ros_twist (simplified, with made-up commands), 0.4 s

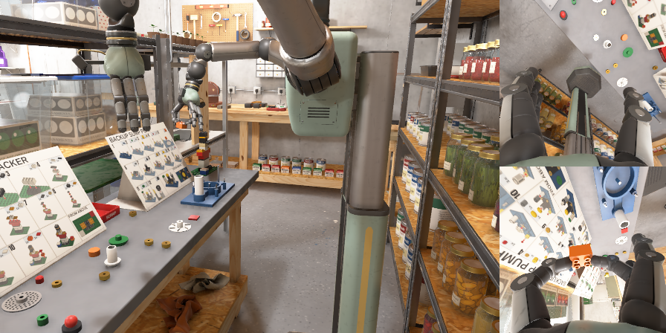R 556 -322 285, 18 39 -90, -91 41 0, 25, tips 0 -24 129, 23 80 145, 0 19 131, -23 78 145. L 464 387 398, 0 -1 -100, 54 -84 0, 126, tips 0 76 145, 23 -74 147, 0 -74 147, -23 -74 147. Base. Camera 122 1145 502, 10 -96 -25, -99 -11 1

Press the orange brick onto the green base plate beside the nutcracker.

right_twist: {linear: {x: -0.007, y: -0.023, z: 0.013}, angular: {x: -0.01, y: -0.01, z: 0.03}}
right_gripper: {position: 0.010}
right_thumb: {thumb_x: 0.000, thumb_y: 0.000, thumb_z: 0.000}
right_index: {index_x: 0.000, index_y: 0.000, index_z: 0.000}
right_middle: {middle_x: 0.000, middle_y: 0.000, middle_z: 0.000}
right_ring: {ring_x: 0.000, ring_y: 0.000, ring_z: 0.000}
left_twist: {linear: {x: 0.000, y: 0.000, z: 0.000}, angular: {x: 0.00, y: 0.00, z: 0.00}}
left_gripper: {position: 0.126}
left_thumb: {thumb_x: 0.000, thumb_y: 0.000, thumb_z: 0.000}
left_index: {index_x: 0.000, index_y: 0.000, index_z: 0.000}
left_middle: {middle_x: 0.000, middle_y: 0.000, middle_z: 0.000}
left_ring: {ring_x: 0.000, ring_y: 0.000, ring_z: 0.000}
cmd_vel: {linear: {x: 0.000, y: 0.000}, angular: {z: 0.000}}
